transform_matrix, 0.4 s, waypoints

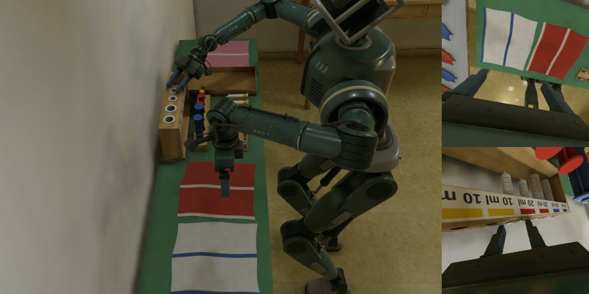R 605 -192 176, 60 63 -50, -72 70 1, 41. L 394 367 301, 0 0 -100, 0 -100 0, 110. Base. Camera 346 1184 1195, 5 -72 -69, -100 -3 -4
right matrix: -0.353 -0.718 0.600 0.605 -0.352 0.696 0.626 -0.192 -0.867 0.010 -0.498 0.176; gripper: 0.041
left matrix: 1.000 0.000 0.000 0.394 0.000 -1.000 0.000 0.367 0.000 0.000 -1.000 0.301; gripper: 0.110
base: 0.000 0.000 0.000

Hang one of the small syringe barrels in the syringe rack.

right matrix: -0.275 -0.778 0.565 0.581 -0.455 0.623 0.636 -0.212 -0.847 -0.082 -0.526 0.208
